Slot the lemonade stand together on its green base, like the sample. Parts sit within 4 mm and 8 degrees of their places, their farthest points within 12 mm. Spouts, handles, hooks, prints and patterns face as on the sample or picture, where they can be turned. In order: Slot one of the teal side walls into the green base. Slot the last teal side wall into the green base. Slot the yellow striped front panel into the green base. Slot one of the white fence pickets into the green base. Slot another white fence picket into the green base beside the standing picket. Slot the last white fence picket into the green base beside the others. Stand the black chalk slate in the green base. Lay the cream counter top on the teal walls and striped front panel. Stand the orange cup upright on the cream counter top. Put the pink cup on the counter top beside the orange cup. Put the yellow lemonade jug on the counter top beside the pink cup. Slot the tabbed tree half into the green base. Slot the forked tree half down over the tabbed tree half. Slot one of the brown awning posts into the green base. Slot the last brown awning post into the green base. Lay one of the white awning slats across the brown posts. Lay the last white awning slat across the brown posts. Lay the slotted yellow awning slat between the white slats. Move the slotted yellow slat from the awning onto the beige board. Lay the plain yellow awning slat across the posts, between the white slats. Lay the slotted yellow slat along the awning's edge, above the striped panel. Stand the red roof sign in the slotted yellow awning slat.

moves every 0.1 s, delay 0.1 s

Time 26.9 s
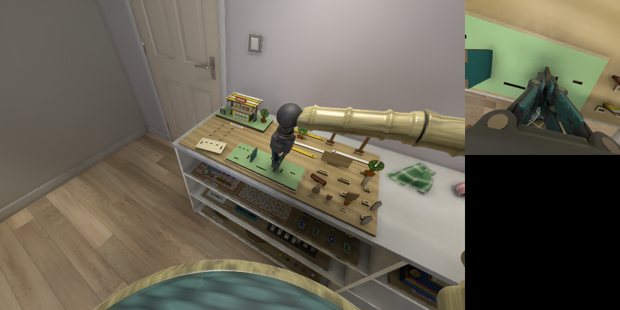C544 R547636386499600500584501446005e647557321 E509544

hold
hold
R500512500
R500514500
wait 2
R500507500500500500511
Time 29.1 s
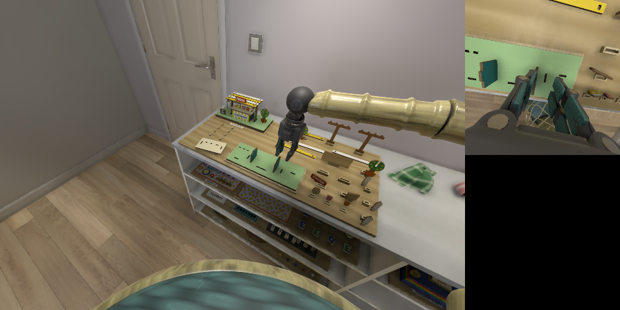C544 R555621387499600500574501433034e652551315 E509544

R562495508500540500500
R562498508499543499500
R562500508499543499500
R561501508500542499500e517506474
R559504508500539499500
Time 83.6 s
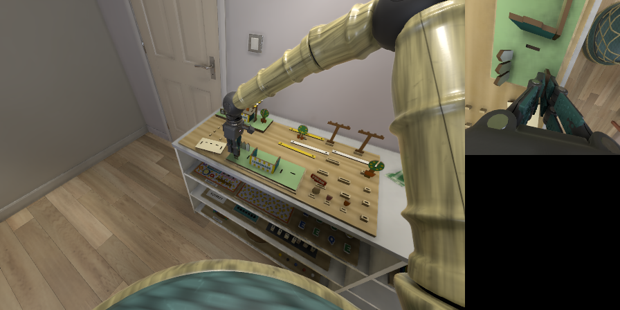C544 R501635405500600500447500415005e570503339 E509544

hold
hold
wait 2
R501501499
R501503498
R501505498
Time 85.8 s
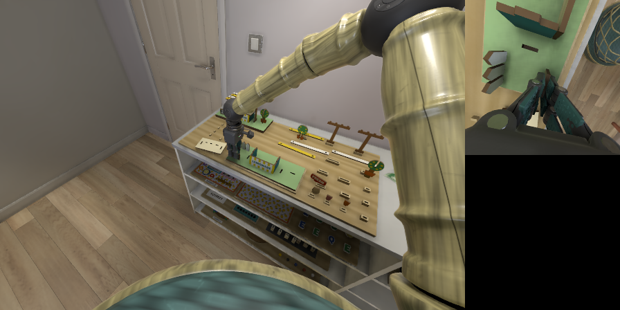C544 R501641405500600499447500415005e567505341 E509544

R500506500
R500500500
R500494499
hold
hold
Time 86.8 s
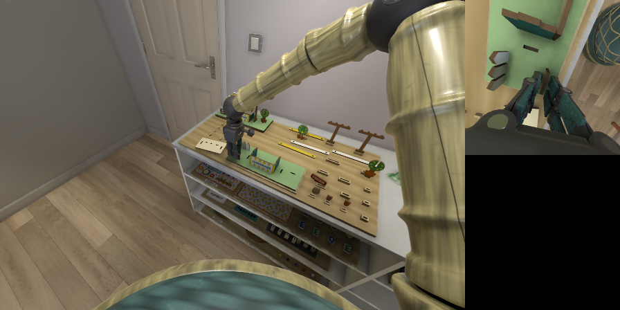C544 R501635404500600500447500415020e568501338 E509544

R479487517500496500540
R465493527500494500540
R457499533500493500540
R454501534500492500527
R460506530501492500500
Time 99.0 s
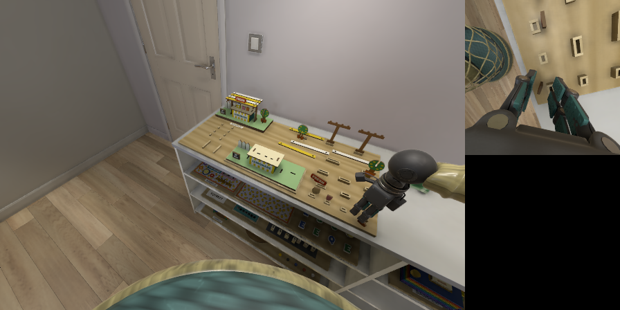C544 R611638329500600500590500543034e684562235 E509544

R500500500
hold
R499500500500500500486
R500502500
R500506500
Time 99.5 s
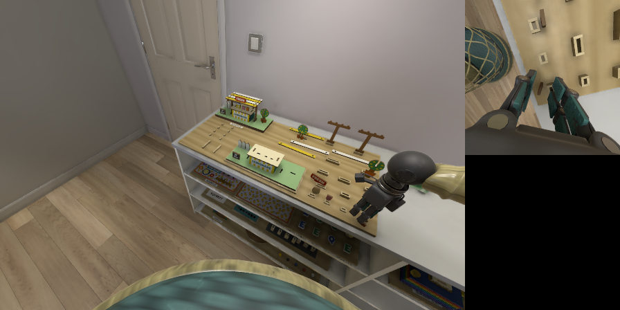C544 R611638329500600500590500543024e685562235 E509544

R500508500
R499508500
R499507500
R499506500
hold
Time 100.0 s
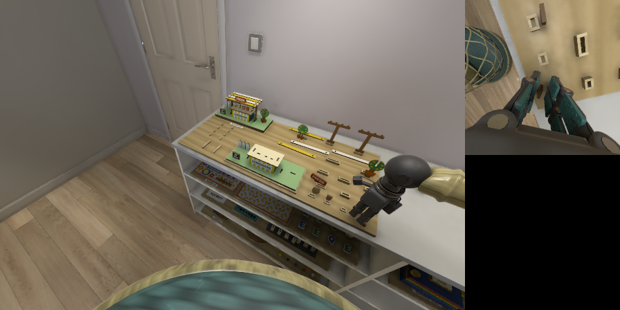C544 R611642329500600500590500543020e685562236 E509544

hold
hold
R500500500500499500480
hold
hold
hold
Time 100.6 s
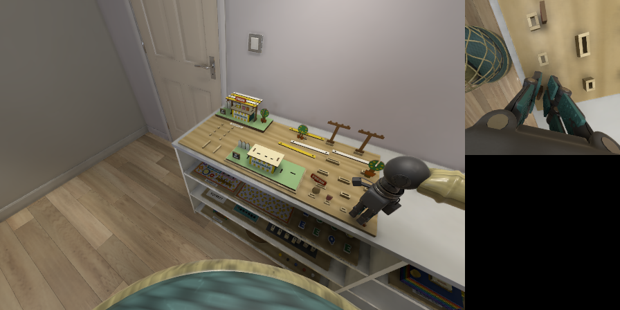C544 R612643329500600500590500544006e685562236 E509544

hold
hold
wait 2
R499488500
R498475501502500501500
R495468504506498503500
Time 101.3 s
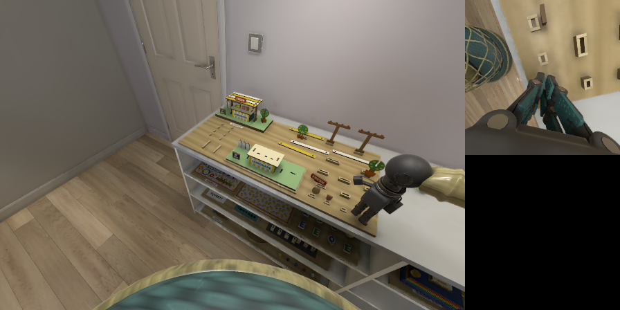C544 R611639329499600501590500544005e684562235 E509544

R490466508509496505500
R482467515513494507500
R474471522515493508500
R467477528518492511500
R463482532520491513500
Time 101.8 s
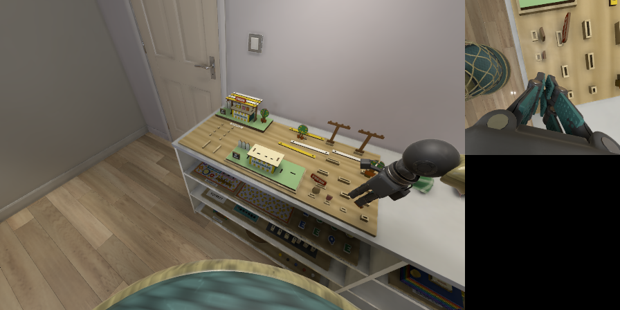C544 R601622339484596524584500554005e685563231 E509544

R461488533521491515500
R460491533522491516500
R460494533522490517500
R460496533521490518500
R461498533520490519500e500501519
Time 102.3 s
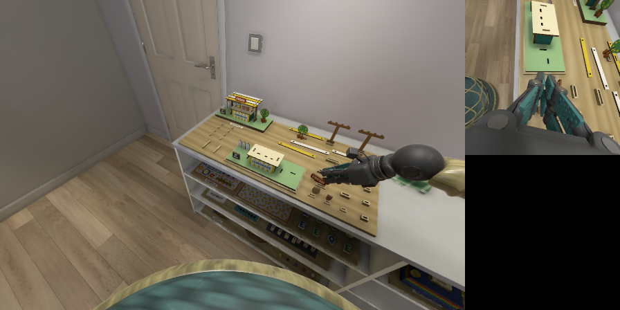C544 R582617355457576549575500566005e685561234 E509544

R462500531519491519500
R471501524514493515500
R479500516510495510500
R483500512507496508500
R484500512506496508500
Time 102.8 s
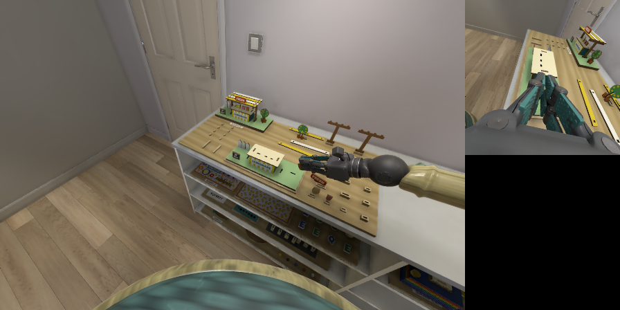C544 R566617367433547558565500576005e683560247 E509544

R485501513506496507500
R486501512506497506500
R488500509505498506500
R489500508504499505500
R490500507503499504500
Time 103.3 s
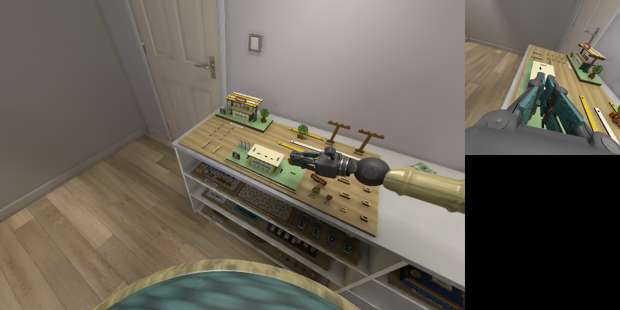C544 R558617374425532558561500579005e682569256 E509544

R490500507503498504500
R490500507503498504500
R490501508503498504500
R490500508503498504500
R489500507503498504500
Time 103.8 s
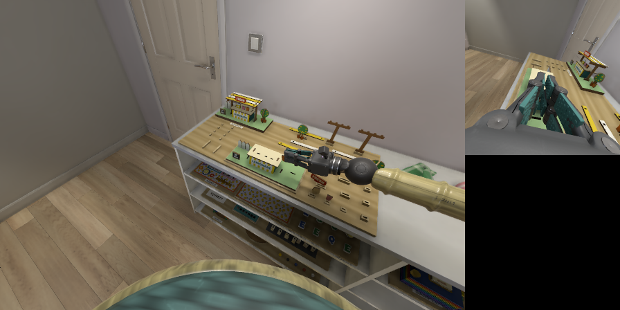C544 R553617378421524556558500582005e681582260 E509544

R488501508504498505500e495527509
R486502511504498505500e493533511
R484502513504498506500e490539513
R486504511503498505500e490537510
R490506507502499504500
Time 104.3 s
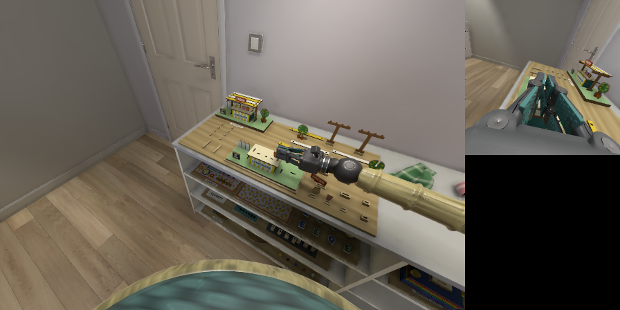C544 R547618383417514554555500584005e678595265 E509544

R495507504502500502500
R498505501
R499503500
hold
hold
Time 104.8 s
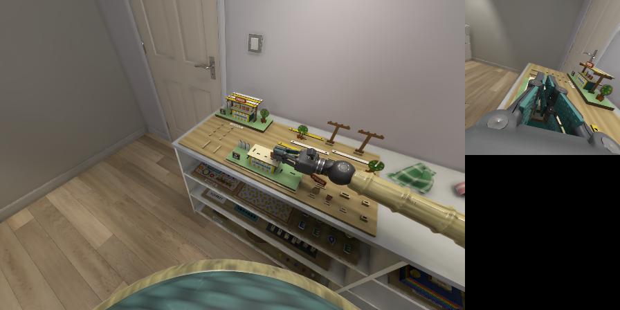C544 R545621385417511554554500584005e676605266 E509544

hold
R499500499
R499501499500499500500
R499503499
R499504499
R499505499
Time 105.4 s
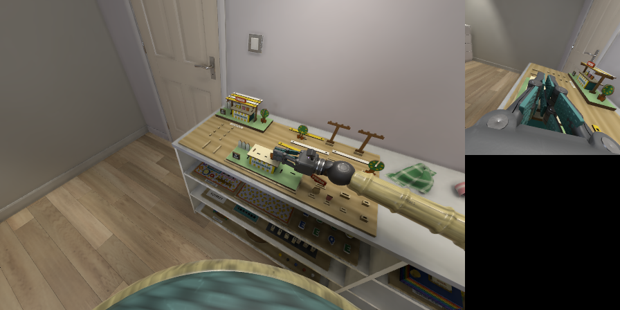C544 R545622384416511553554500584005e675607266 E509544

R499504500
R499503500
hold
hold
R500501500
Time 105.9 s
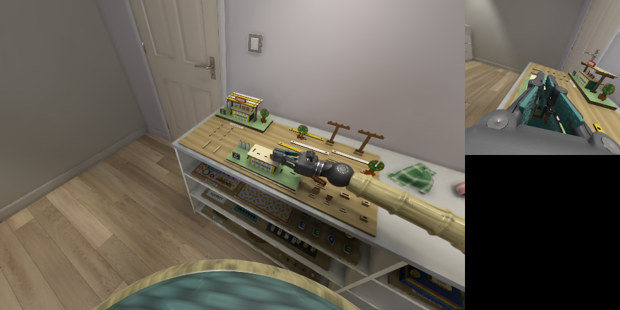C544 R545623384416510554554500584005e675608266 E509544

hold
hold
hold
R500502500
R500503500
R499503500
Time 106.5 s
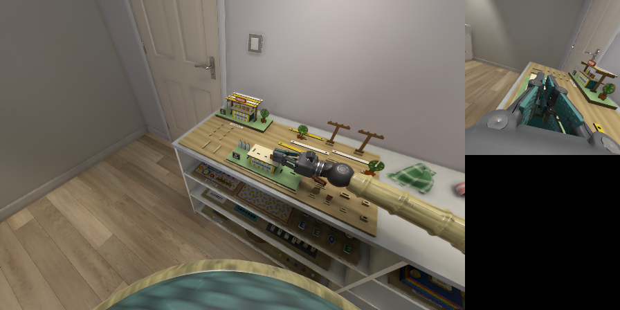C544 R545624384416510553554500584005e675608265 E509544

hold
hold
hold
R500500500499500500512
hold
hold
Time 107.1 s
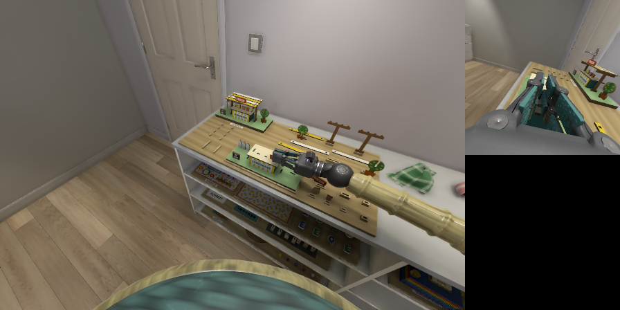C544 R545624384416511553554501584018e675608265 E509544

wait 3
R499500500
R499498500
R499491500
R500483499500500500516
R503482497499500498500
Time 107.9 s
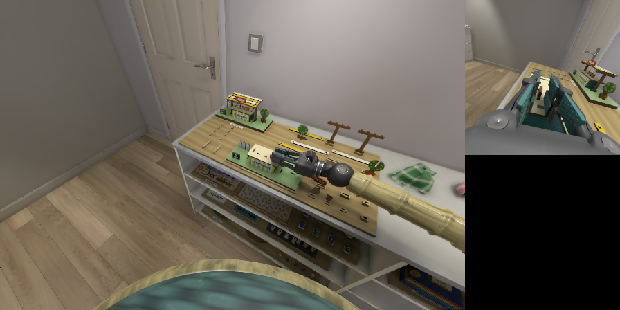C544 R545623384416511553554501584018e675607266 E509544

R507486494498500496500
R513491491496500493500e509467492
R516496488495500492500
R518498487494500491500e509468485
R518498486493500490500e507471485
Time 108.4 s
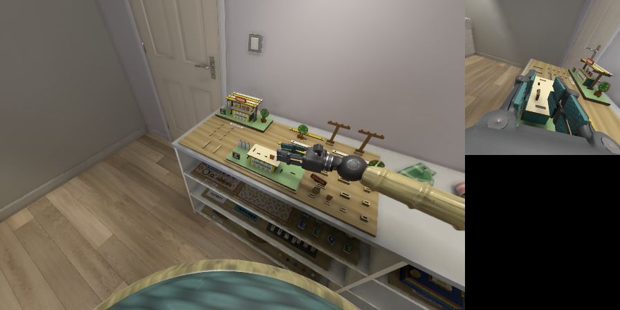C544 R550616381418520553554500584034e680592263 E509544

R523498482491500486500e507473480
R529499478488501482500
R533500477486501479500
R532501477485501478500
R531502477485501478500
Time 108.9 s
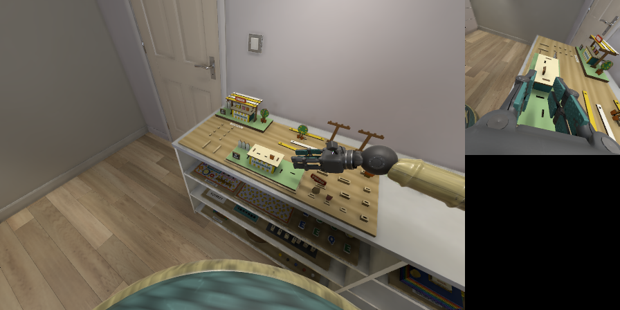C544 R564616371428551547555500584034e683577252 E509544

R531502477485501478500
R530503477485500478500
R529505477484500478500
R529509477484500478500
R530512477484500478500
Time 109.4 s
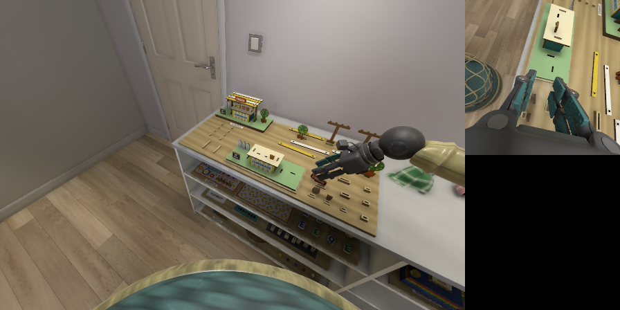C544 R583618357460587528557500582034e684570249 E509544

R528518478485501479500e497499515
R525524480485501480500
R518529485487500483500
R510530491490499486500
R504525495493500491500
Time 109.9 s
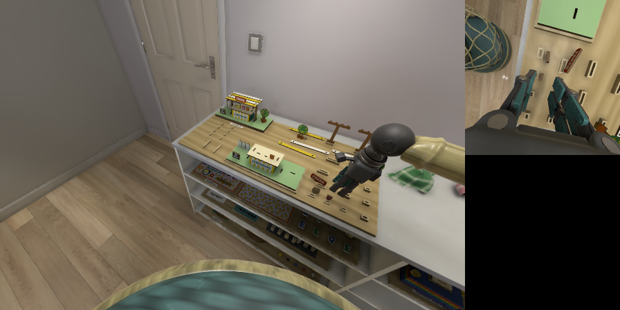C544 R596628348491599507558500581034e683569255 E509544

R500517498496500495500
R499509498
R499503499
hold
hold
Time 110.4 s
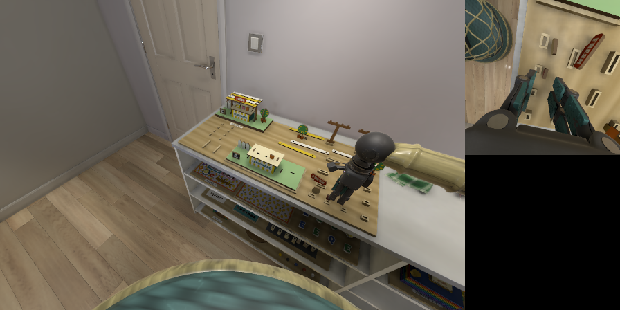C544 R597636346500600500558500581034e682570260 E509544

R499505500499500500483
R499510500500501500500
R499513501
R499514500
R499512500
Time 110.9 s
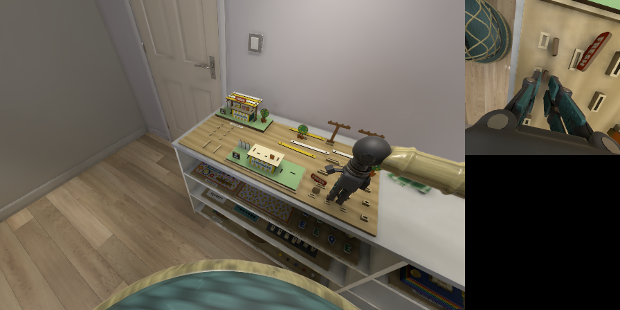C544 R597642346499600500559500581017e681571261 E509544

R499508500
R499504500
hold
hold
R500499500
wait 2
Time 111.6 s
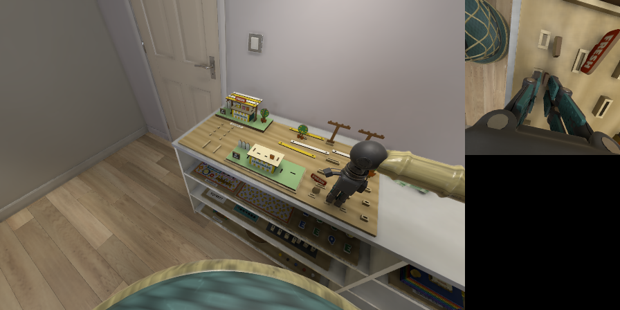C544 R597644346499600500559500581017e681572261 E509544

hold
R500499500
hold
hold
hold
R499500500500500500483
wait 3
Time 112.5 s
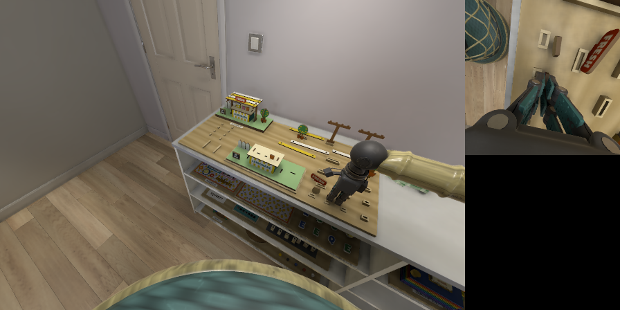C544 R597644346499600500559500581005e681572261 E509544

hold
hold
R500487500500502500500e500500499
R499474500500506500500e499496500
R496462502499516500500e500491502
R492456505500526500500
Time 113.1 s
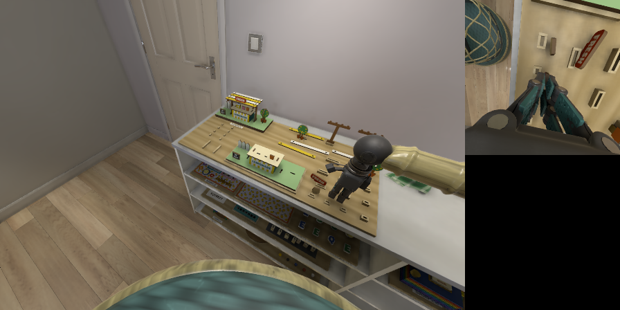C544 R597637347499600500565500576005e681572260 E509544

R486458509500532499500
R480462514499536499500
R473469519499539500500e488488537
R469474522500542500500
R466481524500544500500
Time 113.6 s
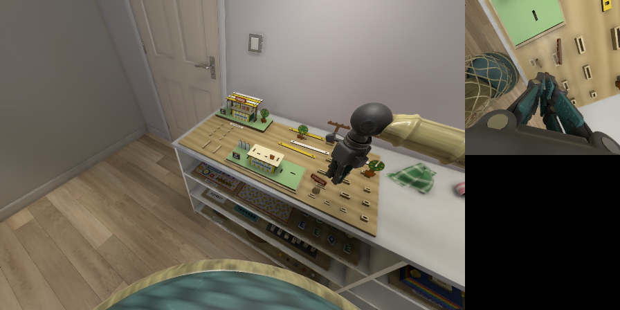C544 R585616355500600500599500513005e676563276 E509544

R465486525501545500500
R464490525501546500500
R465494525501546500500e478491539
R465497525501546500500e477493538
R464499525501546501500e474493538
